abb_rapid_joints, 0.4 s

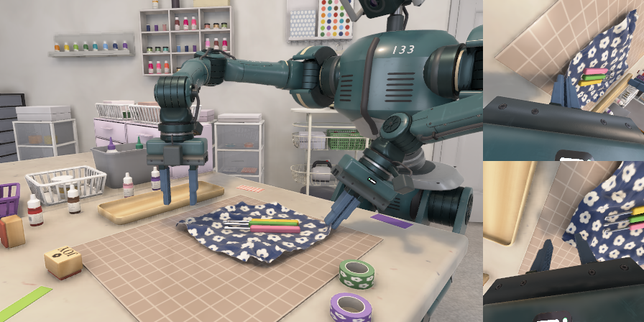R joints 96 30 -109 75 -80 77 1, 553 -180 63, 0 0 -100, -68 74 0, 42. L joints 91 39 -119 136 -146 54 162, 352 48 25, 39 -41 -82, 58 -58 57, 2. Torso joints 272. Base. Camera 889 360 271, -67 -71 -21, -73 68 -1
T_ROB_R: MoveAbsJ [96.4,29.7,-108.7,75.1,-80.3,76.9,0.7], vmax, fine, tool0;
T_ROB_R: g_MoveTo 42.3;
T_ROB_L: MoveAbsJ [90.7,39.0,-119.1,135.7,-145.7,53.7,162.1], vmax, fine, tool0;
T_ROB_L: g_MoveTo 2.1;
Set_torso [272.2];
Set_base [0.0,0.0,0.0];

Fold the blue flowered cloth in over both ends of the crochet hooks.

T_ROB_R: MoveAbsJ [92.2,26.7,-109.5,70.8,-81.8,73.5,0.0], vmax, fine, tool0;
T_ROB_R: g_MoveTo 41.7;
T_ROB_L: MoveAbsJ [90.5,38.2,-116.7,133.8,-138.0,54.5,156.1], vmax, fine, tool0;
T_ROB_L: g_MoveTo 4.5;
Set_torso [274.5];
Set_base [0.1,0.1,0.0];
